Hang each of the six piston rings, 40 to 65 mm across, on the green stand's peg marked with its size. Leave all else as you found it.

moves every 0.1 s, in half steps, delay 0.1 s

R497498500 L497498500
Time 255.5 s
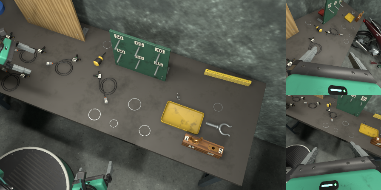C568 R452769285504568573596476517110e430801188 L376766400577564494508481402110e270798411

R497494500 L497494500
R498484499e500486500 L498486499e500488500
R497472497e500474500 L498474499e498476499
R496462499e500464500 L496462499e500466500
R496454499e504456501 L496452499e502458501
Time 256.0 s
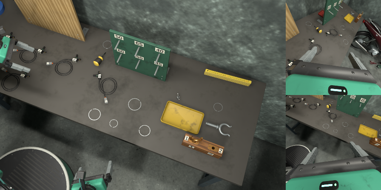C568 R452764285504568573596476517110e430796188 L376760400577564494508480402110e270793412

R497446500e507450501 L497446500e505452504
R497448500e507450501 L497450500e503454503
R497456500e503456500 L498456499e500460500
R498458499e500458500 L497458497e500460500
R497458497e500458500 L496458499e500460500
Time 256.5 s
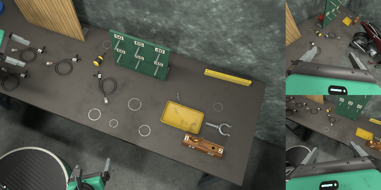C568 R452751285504568573596476517110e431784188 L376747400577564494508480402110e271780412

R496460499e498460499 L497462500e498464499
R497456500e501456498 L497458500e500460500
R497456500e503456500 L497456500e500460500
R497458500e502458501 L497458500e500460500
R496458499e500460500 L496460499e500462500
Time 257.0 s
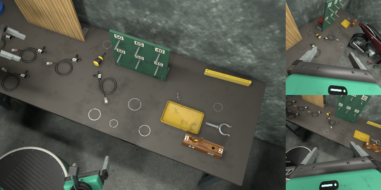C568 R452739285504568573596476517110e431772188 L376736400577564494508480402110e271769412

R496460499e498462499 L496462499e498464499
R496460499e500460500 L496460499e500462500
R498460499e500460500 L498460499e500462500
R498464499e497462500 L498464499e498464499
R497474500e491470498 L497474500e495472496
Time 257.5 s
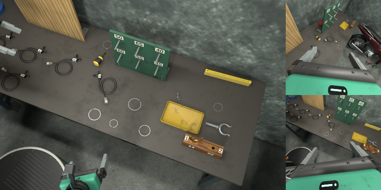C568 R452729285504568573596476517110e431762188 L376726400577564494508480402110e270758412

R496486499 L496486499
R496494499
hold
hold
hold
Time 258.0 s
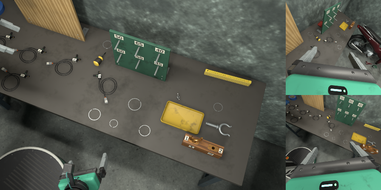C568 R452728285504568573596476517110e430760188 L376724400577564494508480402110e270757412

hold
B502494507
L497498500 B507482521
B512468537
B516458549
B518453554
